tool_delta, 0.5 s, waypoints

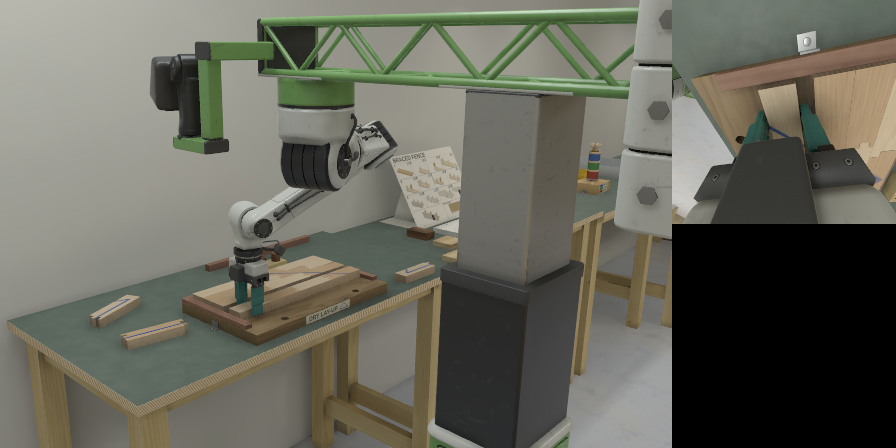R -208 629 1543, 0 100 0, -74 0 68, 47. Base. Camera 677, 0 26 97, 100 -1 0

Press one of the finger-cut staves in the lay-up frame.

R484475468500500500500 B500500500
